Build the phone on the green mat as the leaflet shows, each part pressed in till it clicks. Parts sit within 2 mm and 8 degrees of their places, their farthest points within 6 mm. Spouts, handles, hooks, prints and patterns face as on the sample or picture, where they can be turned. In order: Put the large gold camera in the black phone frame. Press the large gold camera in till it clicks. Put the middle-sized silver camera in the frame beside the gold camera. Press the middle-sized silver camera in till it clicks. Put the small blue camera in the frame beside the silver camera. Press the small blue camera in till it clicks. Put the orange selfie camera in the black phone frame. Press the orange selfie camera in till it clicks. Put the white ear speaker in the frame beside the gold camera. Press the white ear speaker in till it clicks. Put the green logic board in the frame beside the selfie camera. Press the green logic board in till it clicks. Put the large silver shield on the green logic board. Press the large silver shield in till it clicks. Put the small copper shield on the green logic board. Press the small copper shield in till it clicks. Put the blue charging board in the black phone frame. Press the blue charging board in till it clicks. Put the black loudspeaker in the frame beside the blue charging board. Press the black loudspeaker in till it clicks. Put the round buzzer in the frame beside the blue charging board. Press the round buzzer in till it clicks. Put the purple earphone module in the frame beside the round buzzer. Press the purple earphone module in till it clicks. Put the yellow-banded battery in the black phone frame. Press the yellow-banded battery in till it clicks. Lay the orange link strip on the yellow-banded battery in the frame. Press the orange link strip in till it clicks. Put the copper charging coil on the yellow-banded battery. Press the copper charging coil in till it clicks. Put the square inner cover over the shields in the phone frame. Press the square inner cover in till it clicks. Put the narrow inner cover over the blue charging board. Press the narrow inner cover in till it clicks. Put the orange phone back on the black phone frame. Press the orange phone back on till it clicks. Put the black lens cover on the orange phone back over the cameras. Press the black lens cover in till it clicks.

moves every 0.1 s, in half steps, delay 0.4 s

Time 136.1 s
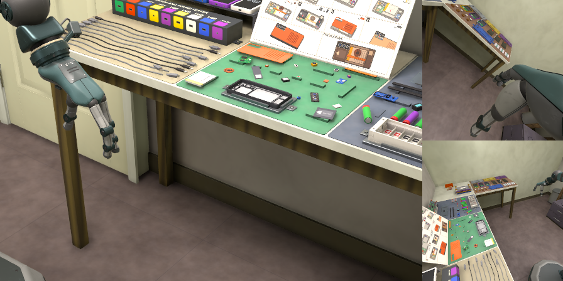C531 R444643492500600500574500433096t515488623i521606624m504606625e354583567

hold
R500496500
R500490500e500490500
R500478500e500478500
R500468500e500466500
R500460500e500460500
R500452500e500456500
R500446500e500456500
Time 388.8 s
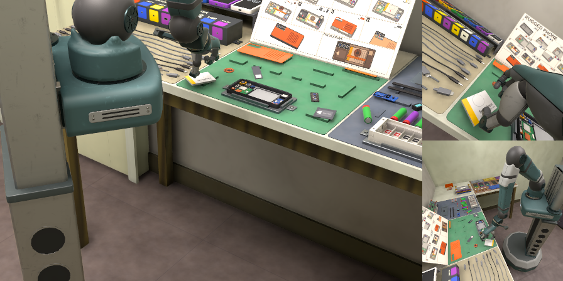C531 R491683647495597524555482581032t515514610i516579611m506543574e475551595

R498500500490472475500
R498500502490472475500
R498500502490472475500
R498500500489472473500
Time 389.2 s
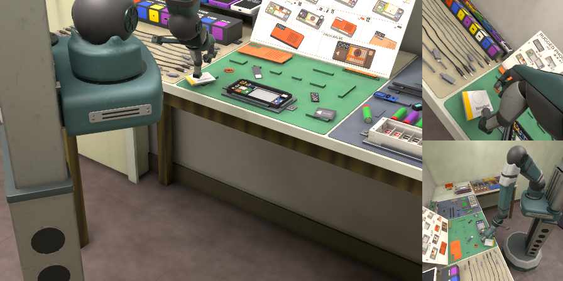C531 R491683648510598517534481592034t515513610i515580611m506543574e473551595

R498500500489472473500
R498500500490472475500
R498502500492472475500
R498502500492472475500
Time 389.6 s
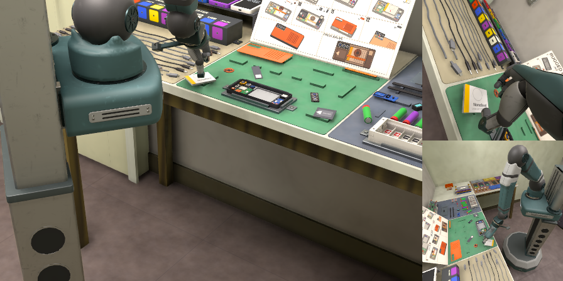C531 R492683648525596512512484598034t515513610i515580611m506543574e472550595

R500502500489472473500
R500500500490474475500
R500500500495484485500
hold
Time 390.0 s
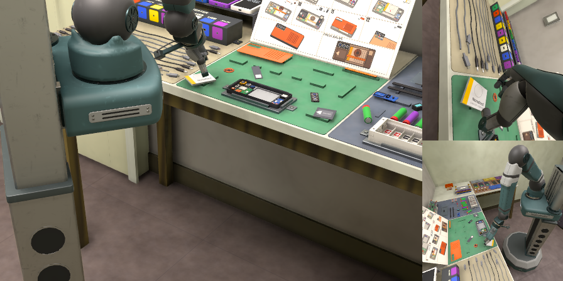C531 R492683648540591512489491599034t515513610i515580611m506543574e471550595

hold
R485518496501494496500
R473534495501488494500
R477534496501490496500
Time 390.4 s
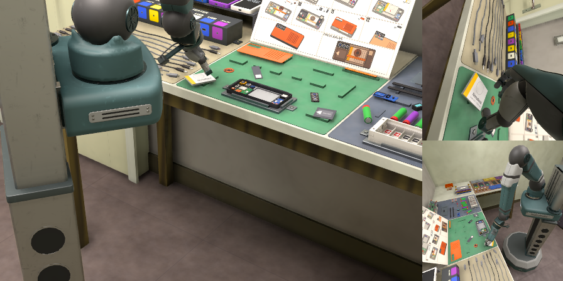C531 R492683648551585514474499597034t515513610i515580611m506543574e470550596

R490524500
R498512498
R500504498500500500500
hold
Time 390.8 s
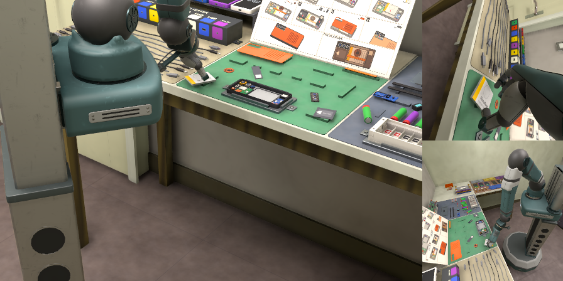C531 R489687647552583517469500595034t515513610i515580611m506543574e470553598

hold
R502502500t500501500i500499500
R504504501t500504499i500496499m500500499
Rt500501500i500499500m500501500
Rt500503500i500497500m500500499
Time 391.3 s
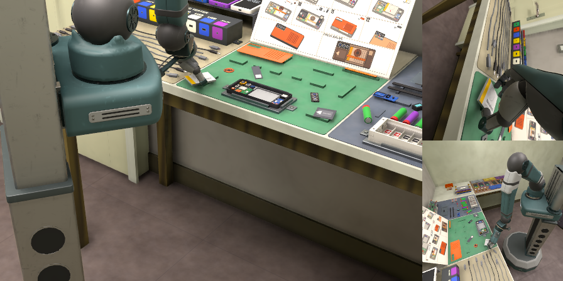C531 R488690647553583518468499595034t515513610i515580611m506543574e470556601

Rt500503500m500500497
hold
R500502500500502502500i500498499m500500497
R502500502498510513500m500500498
R502500502494520521500m500500498
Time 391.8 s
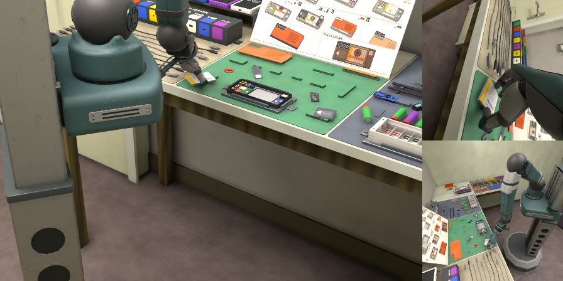C531 R489690647553583518469500595032t515514610i515579611m506544574e470557601

R502500502492524526500
R502500502495526527500m500500499
R504500501496528527500m500500499
R504500501496528525500
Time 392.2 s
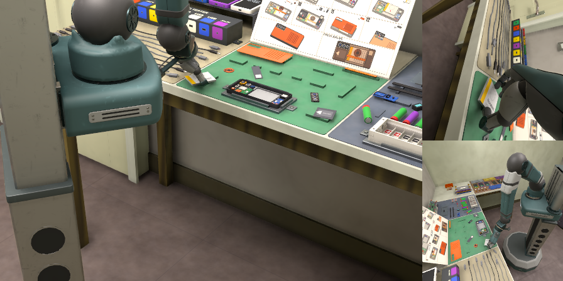C531 R489690647550585516471499596031t515515610i515578610m506544570e470556601

R504500501498528525500m500500499
R502500500500530524500
R504500499502530524500
R504500499502530522500
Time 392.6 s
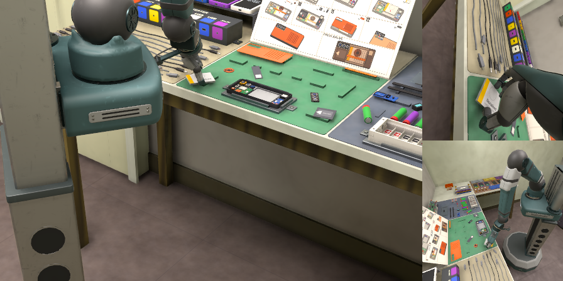C531 R489690647535593505490499599031t515515610i515579610m506544569e470554599

R504500499504530522500
R502500500506530521500
R504502499506530521500
R504502499508530521500t501503499
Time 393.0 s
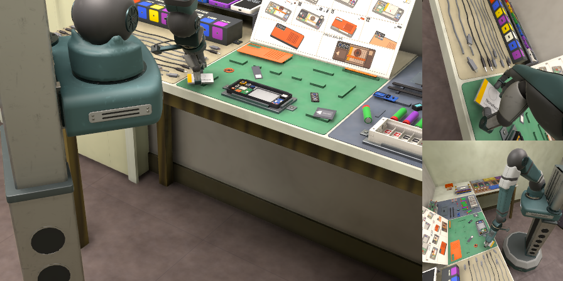C531 R488690647518598499511499599031t515515610i515578610m506544568e471553598

R504500499507530519500
R504502497509530519500
R504502497512530520500
R502502498512530520500i500497499
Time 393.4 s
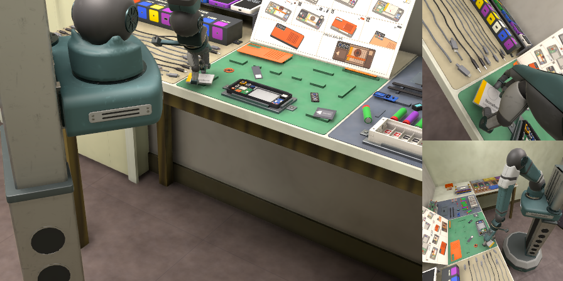C531 R488690647503600500533499594031t515515610i515578610m506544568e473553597

R502502498514530520500
R501502496513528518500t500502499i500498499
R501498496508518511500t500501500i500499500
R502496498t500499501i500501502
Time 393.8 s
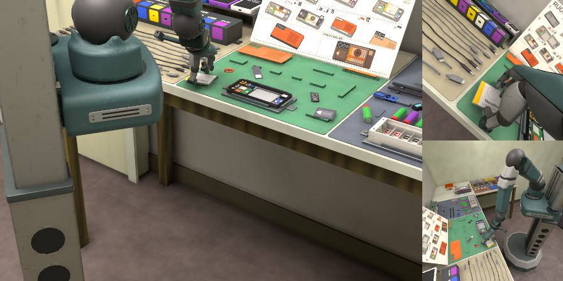C531 R488690647489599508553499585030t515516609i515579610m506544568e474554597

hold
Ri500501501m500500501
Rt500499501i500501500m500500503
Rm500500505
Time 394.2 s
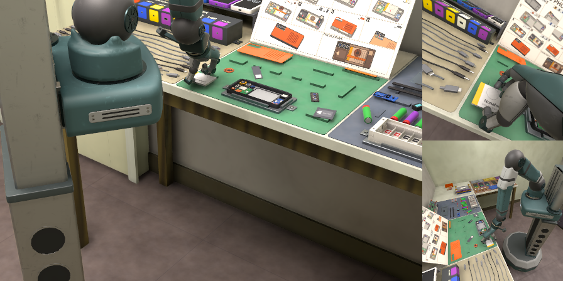C531 R488690647480596519568500574031t515516609i516579610m506544568e475554597

Rt500499500m500500505
R498498502497492494500t500499500
R498498502494486491500
R496500503492482489500m500500501
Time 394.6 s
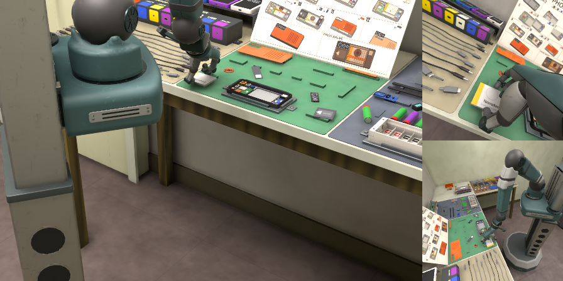C531 R488690647480596519568500573033t515514610i515580611m506544570e475554597

R496500503490482490500t501504496i501496496
R498502502
R498506500t500499500i500501500
Rt500503499i500497499m500500499
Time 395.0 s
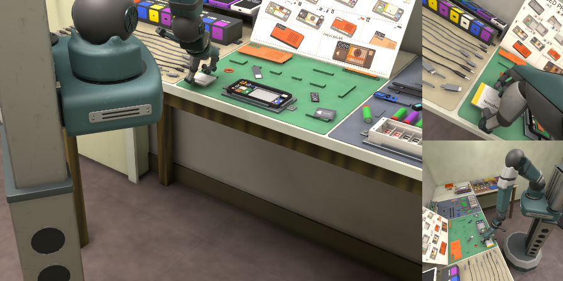C531 R488690647483597515563499578034t515513611i515580611m506544574e474554597

Rt500501499i500499500m500500501
Rt500502498i500499499m500500501
hold
hold
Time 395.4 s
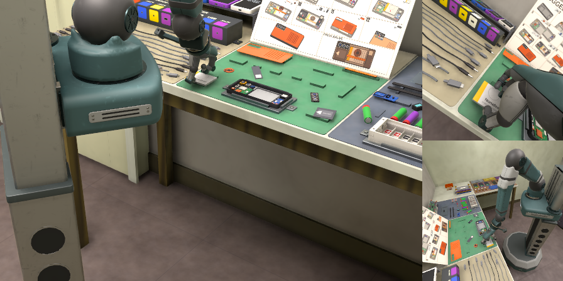C531 R488690648486598511558500582030t516516608i516577608m506544574e474554597

Rt500501499m500500499
hold
Ri500500501
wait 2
R500502500
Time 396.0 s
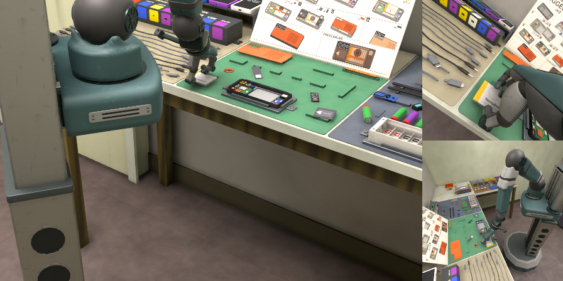C531 R488691648486598511558500582028t516517607i516576607m506544575e474554597

hold
hold
R500494500t499500500i499501501
R502486498t499496503i498505504
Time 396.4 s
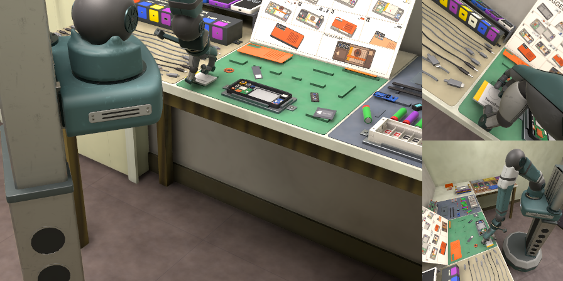C531 R488690647486598511558499582027t516518606i516576607m506544574e474554597

R510478490500502498500t499495504
R521472480500504498500t499496503i499503502
R531480470497504496500
R535492468495502495500
R525500478
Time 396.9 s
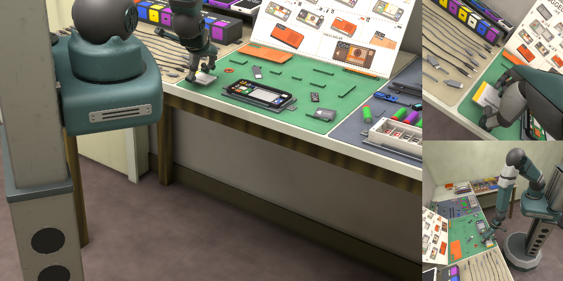C531 R488689647486598510558500582031t516516608i515579610m506544574e474553596

hold
hold
hold
R483502521500494500500
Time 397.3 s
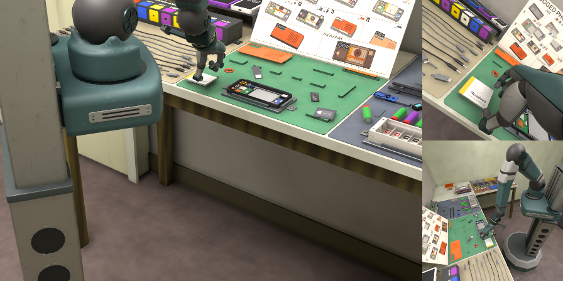C531 R494686641489599509560500580034t515513610i515581611m506544574e476549592

R464506541500488500500
R464514539500488500500
R476520524
R490518510
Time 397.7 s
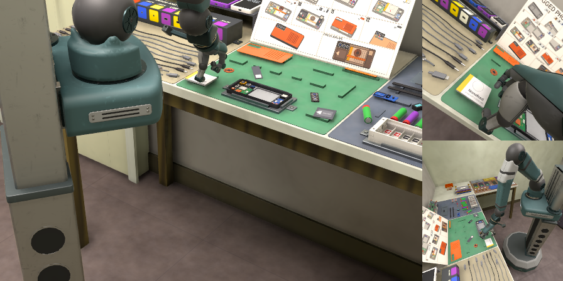C531 R495686641489599508559500580034t515513610i515581611m506544574e477549591

R494514503500498500500
hold
R500502500
hold
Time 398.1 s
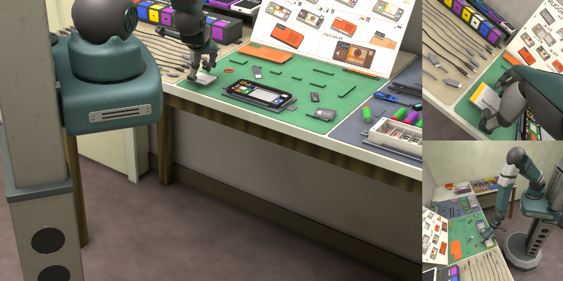C531 R489689648488599508554500584034t515513610i515581611m506544574e474552596

hold
R500502500t501505496i501495496
R500506500t500503500i500497500
Rt501503497i501497497
Rt500502500i500498500
Rt500503499m500500498
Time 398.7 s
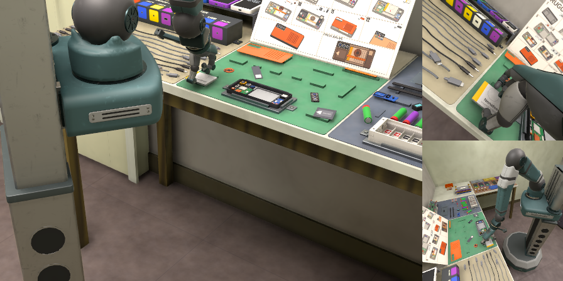C531 R488690648489599507553500585034t515513610i515581611m506544574e474553597

Rt500503500m500500497
Rt500504499i500497499m500500497
R500498500m500500497
R500492498
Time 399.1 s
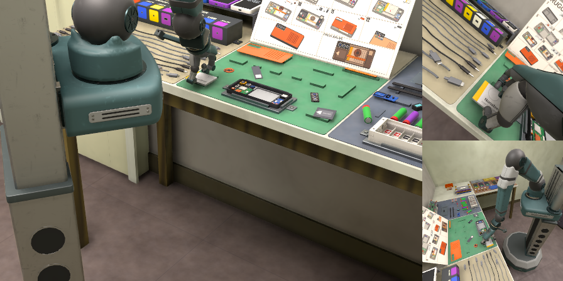C531 R488691648489599508553500585030t516516608i516578608m506544574e474554597

R506480497500502500500
R509470494
R507476495500502500500t500505499i500495499m500500498
hold
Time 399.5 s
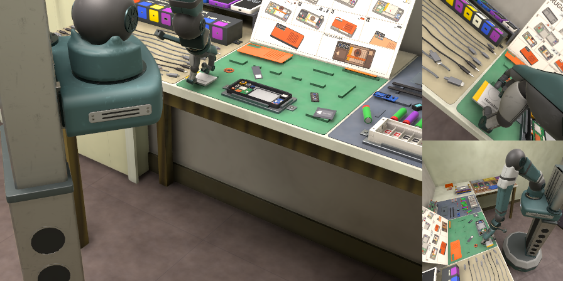C531 R488690648489599508553500585030t516516608i516578609m506544570e474554597

Rt500506499i501494499m500500497
hold
R504498497t500508499i501493498m500501498
R528492483497500496500
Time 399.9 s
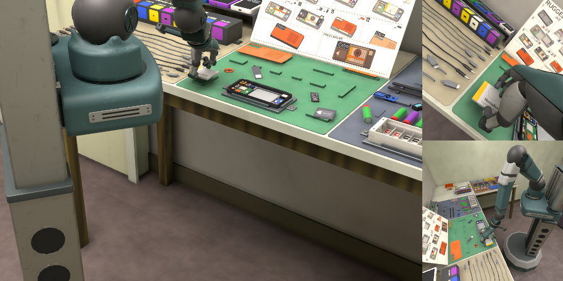C531 R490686647489599508554500584030t516516608i516578609m506544569e473550594

R553488467494500491500t501509498i501491497m500501498
R575488453492500487500
R586492447489500486500
R592494444487500486500
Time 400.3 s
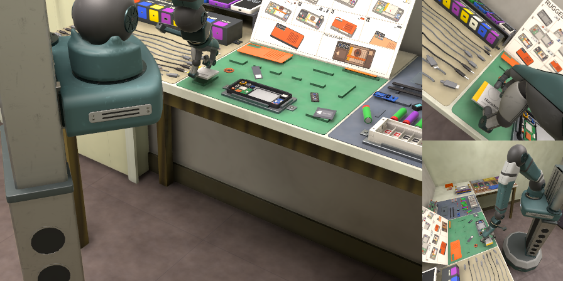C531 R490686647489599508554500584030t516516608i516578609m506544566e473550594

R592494444487500486500
R593494441487500486500
R590496444488498488500
R570508458490500491500i501491498m500500499
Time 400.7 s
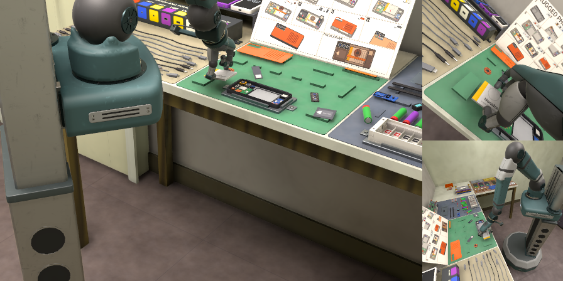C531 R504684638497600502554500584031t516516608i516578609m506545564e480547588

R544518472495500495500
R522516484497500496500
R509508492
hold
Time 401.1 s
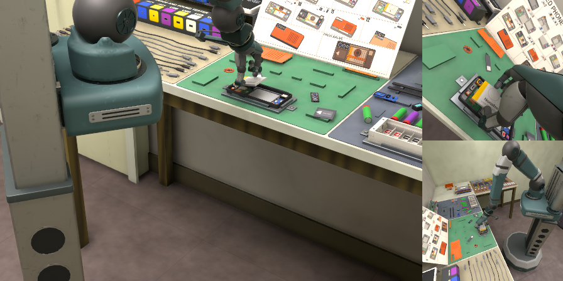C531 R522683626506600493554503584031t516516608i516578609m506545564e488546582

hold
R500502500
R498506502498498498500
R500510500
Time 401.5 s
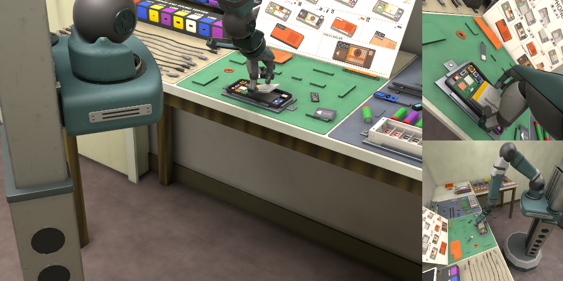C531 R528686623509599490554503584030t516516608i516578609m506545563e492549581

R500510500
R502508500
R502506500
hold
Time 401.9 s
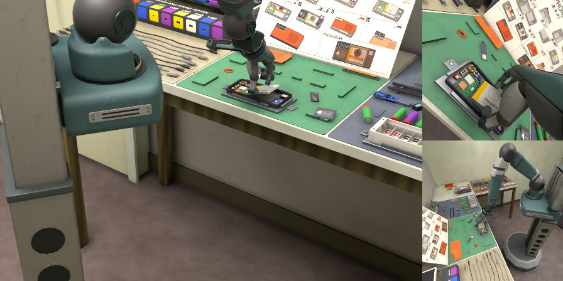C531 R528687623509599490553504584030t516516608i516578609m506545563e492549581

R500502498500500500500
hold
hold
R500500500t500505499i501495499
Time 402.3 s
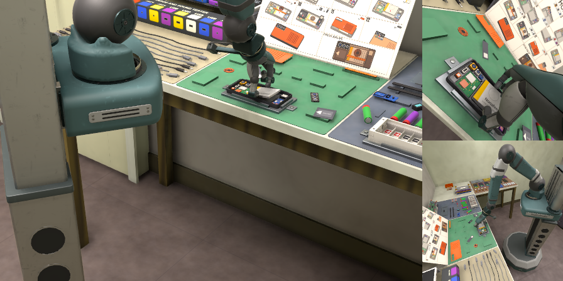C531 R528688623509599490553504584031t516516608i516578609m506545563e493550582

R500496500t499500500i500499500
R500490500t500499502i500501502
R500482502
R507472507504504499500t500499501m500500501
R515466516508508499500t499496504i499505507m500499505
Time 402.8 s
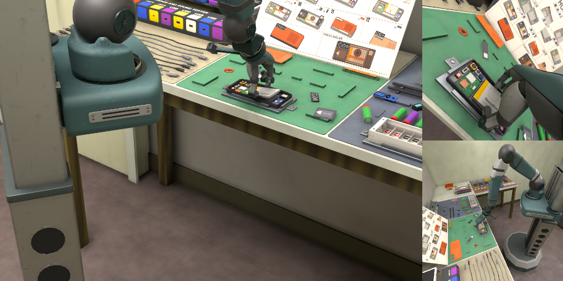C531 R528688623509599490554503584031t516516608i516578609m506545563e493550582

R524472520516514497500t499495507i499506508m500498507
R528482520522520498500i500505506m500499507
R527488514526522498500t500495507i500504505m500500506
R522492510528520497500t500495506i500503505
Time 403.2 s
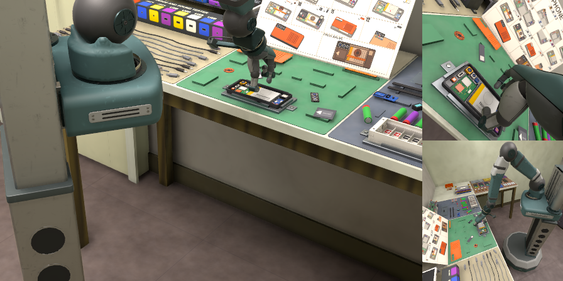C531 R529684624509599492555502584032t516515610i516579611m506545564e492548581

R520498509524518498500t500493507i500505506
R518504509520514499500t500497504m500500501
R511504506t502498502
R504502501504502499500t502499501
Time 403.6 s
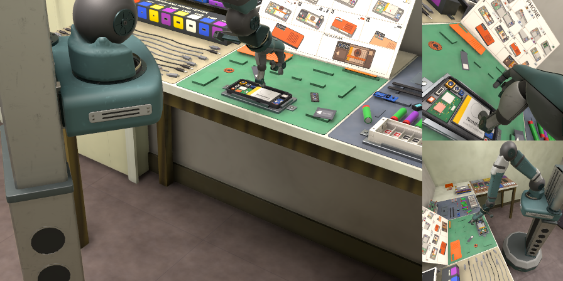C531 R534680628511599506566488575043t515508619i515587621m506543572e492547579

hold
Rt498499500
R500502500
R500508500
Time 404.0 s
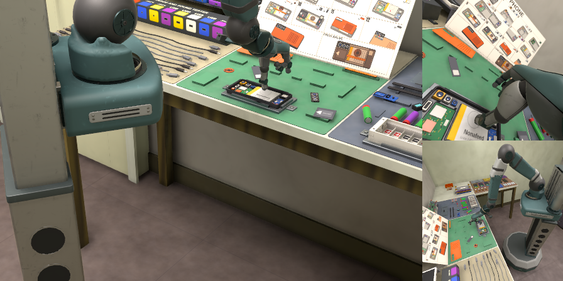C531 R537680630512598516571480567049t516503624i515591625m506543574e494550581

R500516500
R500520498
R498520498
R498522498
R500528500
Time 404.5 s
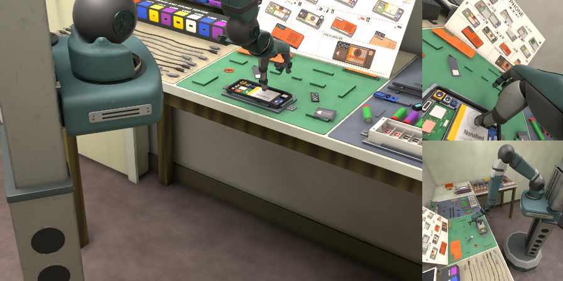C531 R537681630513598517571479567050t515502624i515591625m506543574e495551581

Rt501499500
R500526498
hold
Rt502498501
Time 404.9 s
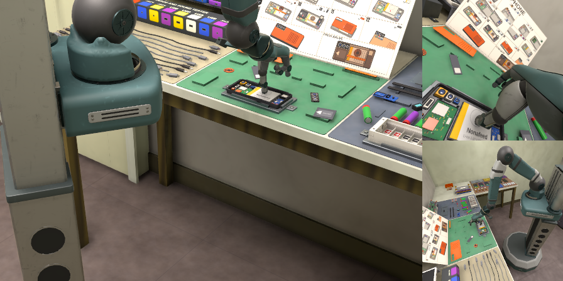C531 R537683630512598516571480567050t514503624i515591625m506543574e496553582

R502522498
R502506498
R504488497t502500499i500497497
R517478503505500493500t503506493i501489485
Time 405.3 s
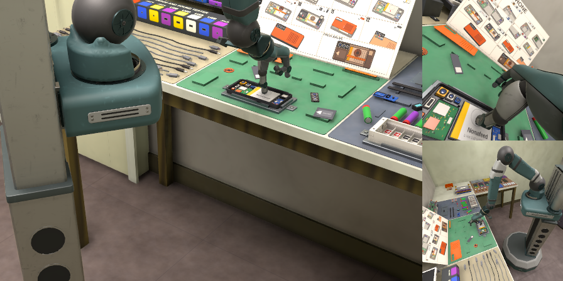C531 R537683630511598515572482567049t514503624i515591625m506543574e496553582

R532472507503500491500t501512484i501488482
R551482512501500492500t500511484i501490487
R564494517498500490500t500510489i501490495
R568500521498498490500t500510495i501490499
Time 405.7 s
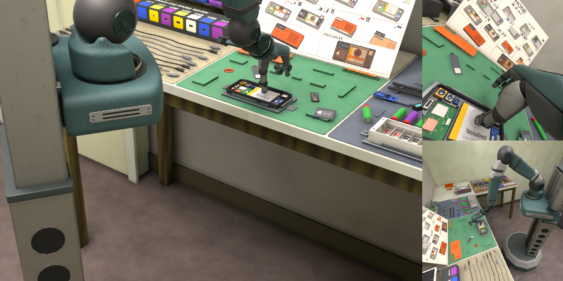C531 R538682630512598515571481567047t516503624i515588624m506543574e495552581

R568500521496498490500t501509498i502488500
R570498520496498490500t501510499i501489500
R570500518496498490500i501495500
R570500518498498488500i500496500
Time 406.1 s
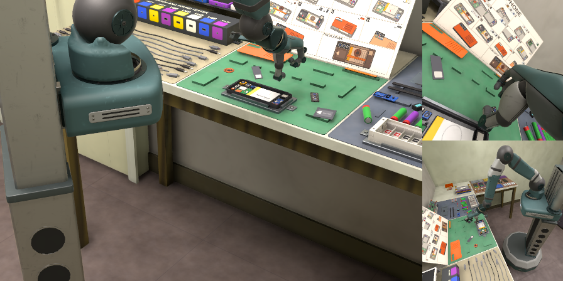C531 R548679633518597515570477568025t517518607i517572608m506543574e497552580

R570500520498498488500t500504500i500499500
R568500521496498490500t500499499i501494498m500500499
R570500520496498490500t500499500i500499500m500500501
R570500518496498489500t500500499i500498499
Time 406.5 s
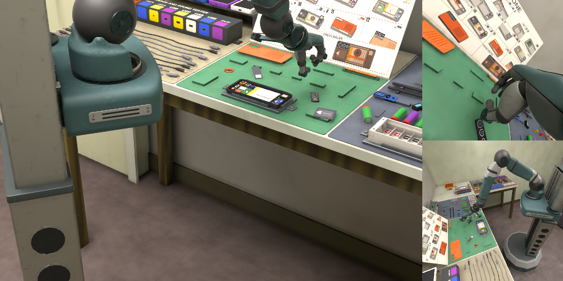C531 R563679637524596512567474569008t517529606i518562608m506543574e501557580

R568500519496498489500t501507497i501495497m500500498
R568498521496498490500t500502500i500499500m500501500
R568498521496498490500t500504499i500497499m500500498
R568500519496498489500t500500502i499504502m500500502
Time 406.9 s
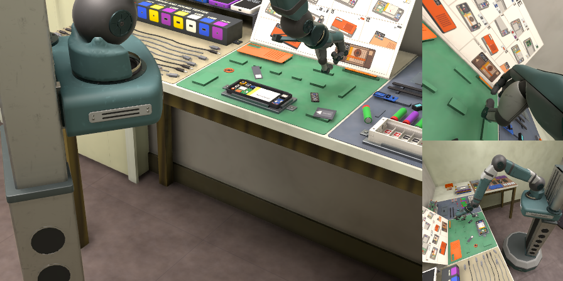C531 R578679641530595510564472571006t517530606i518559607m506543574e506564581

R568504519496498489500
R566512519496498490500
R560524518497498492500
R540538511497498494500
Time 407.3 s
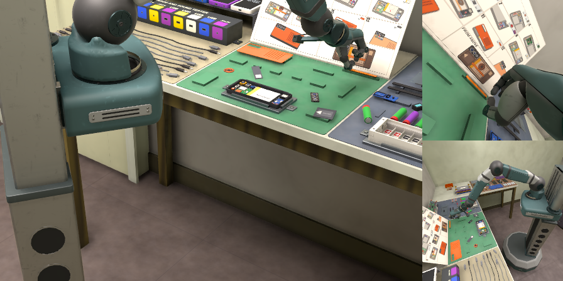C531 R593678645537593508561470573000t518535605i519556606m506543573e511572581

R521544506
R509530503
hold
hold
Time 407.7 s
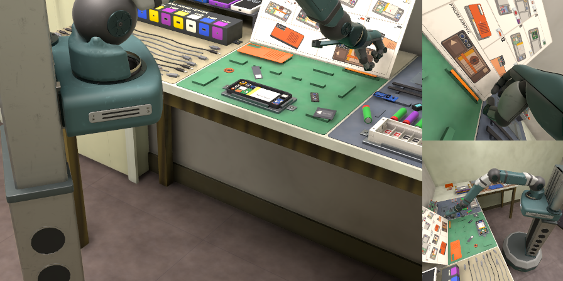C531 R606682649542591506558469575002t518534606i518559608m506543575e515584582

hold
R497510505505502503500
R493522509507504507500
R493524509
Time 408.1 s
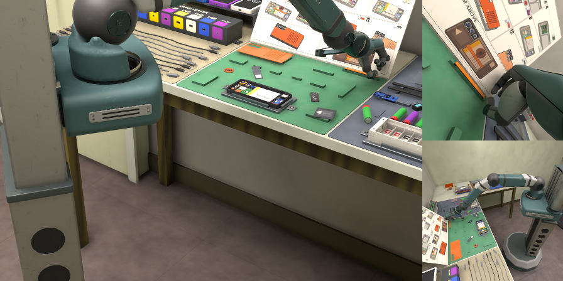C531 R608687650543590505558468575002t518534606i518559608m506543575e516592583

R497516505
R500506500
hold
hold
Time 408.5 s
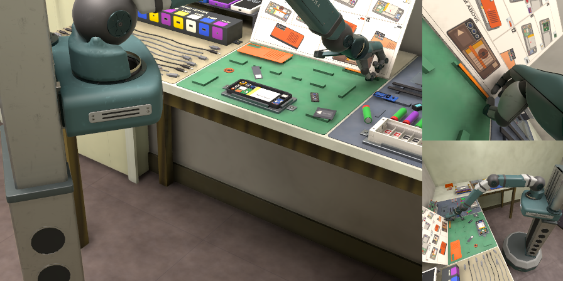C531 R607690651540591507560468573002t518534606i518559608m506543575e516594583

hold
Rt500505500i501496500
R500504500
Ri501496500
Rt500498500i499500500
Rt500499499i500499499m500500498
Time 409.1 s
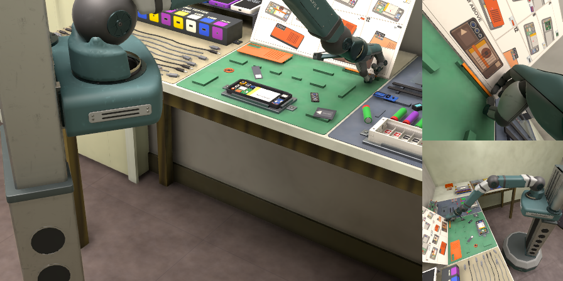C531 R607691651540591508560467573002t518534606i518559607m506543575e516595583

Rm500500497
hold
Rm500500498
Rm500500498
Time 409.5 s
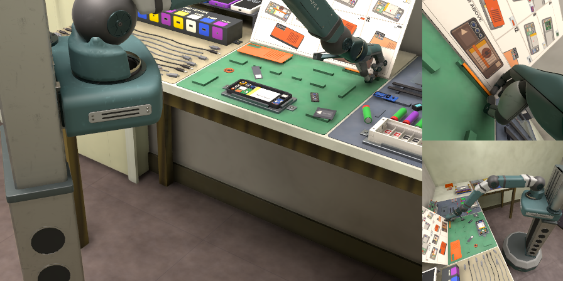C531 R607691651540591508560467573000t518537607i519557608m506543575e516595583

hold
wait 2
R500500500
hold
R500498500
